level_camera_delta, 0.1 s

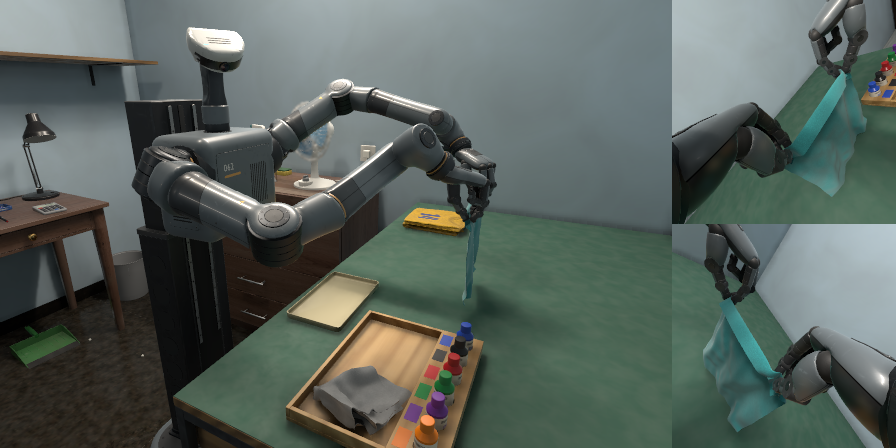R 310 274 859, 23 97 3, 96 -24 15, 0, tips 18 35 123, 24 53 124, 6 47 124, -14 43 56. L 388 277 1039, 12 98 -19, -56 22 80, 0, tips 18 -43 121, 24 -57 125, 6 -55 123, -14 -43 57. Base. Camera 536, 0 33 95, 100 0 0

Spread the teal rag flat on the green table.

R518488467501508496500t501516495i500495498m500492496r500500500 L525488464496501497500t501490496i499508496m500505498r500500499 B500500500
